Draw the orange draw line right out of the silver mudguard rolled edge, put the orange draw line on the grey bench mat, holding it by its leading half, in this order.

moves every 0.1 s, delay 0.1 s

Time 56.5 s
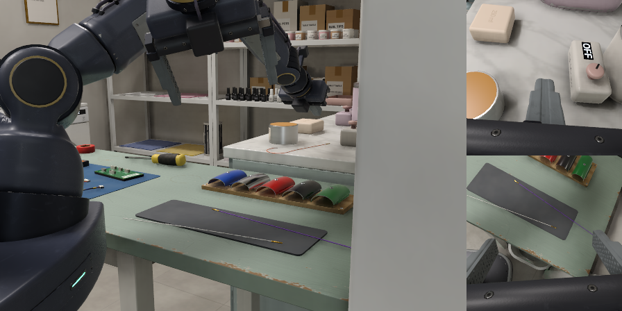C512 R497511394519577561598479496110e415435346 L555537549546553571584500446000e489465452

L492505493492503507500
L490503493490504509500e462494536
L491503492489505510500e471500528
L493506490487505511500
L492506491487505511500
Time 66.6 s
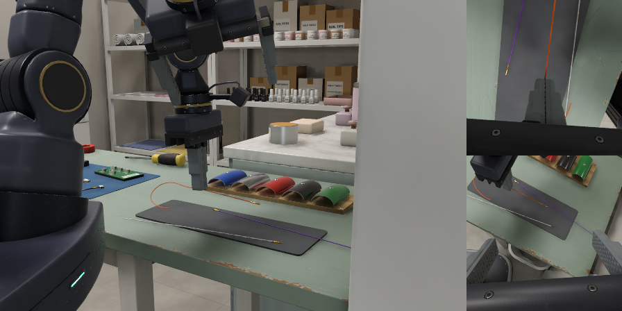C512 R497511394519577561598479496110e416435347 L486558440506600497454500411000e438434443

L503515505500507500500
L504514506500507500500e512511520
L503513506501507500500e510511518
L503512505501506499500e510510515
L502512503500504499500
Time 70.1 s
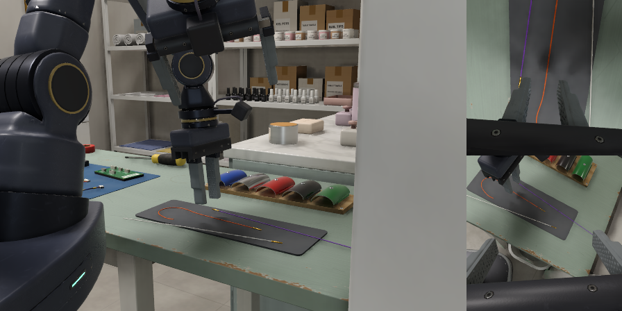C512 R498511394519577561598480496110e416435347 L489562445511599493445500417037e443438452

L500471504494492490500
L500470505494492490500
L499469507494492490500
L499472508495493491500
L499477508497495493500
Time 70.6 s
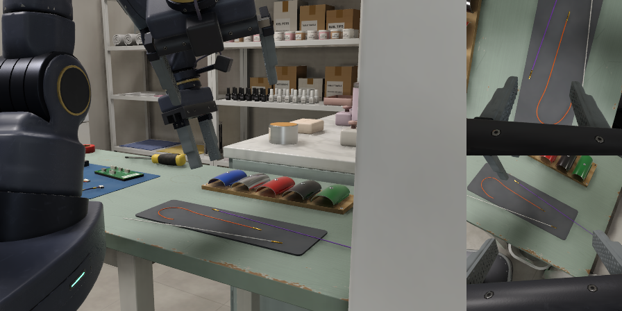C512 R497511394519577561598479496110e416435347 L488546448530594487458500409060e432430428

L499486505
L499494501499499499500
hold
hold
hold
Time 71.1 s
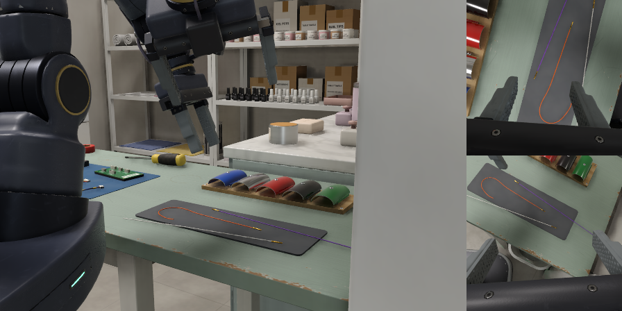C512 R497511394519577561598479496110e416435347 L488541450535593485462500408060e429429422

hold
L499500499
hold
hold
hold
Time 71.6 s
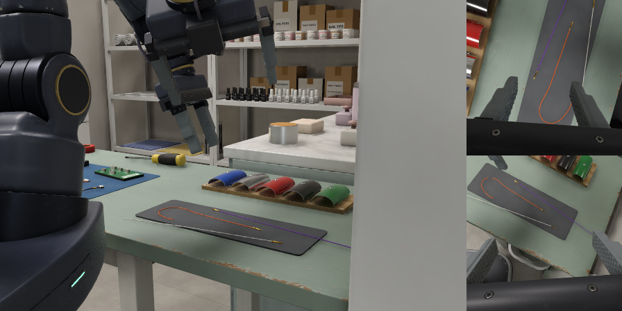C512 R497511394519577561598479496110e416435347 L488541450535593485462500408060e430429422

hold
hold
hold
hold
hold
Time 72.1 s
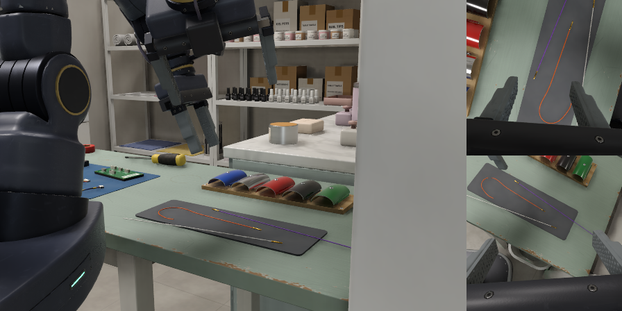C512 R497511394519577561598479496110e416435347 L488541450535593485462500408060e430429422

done
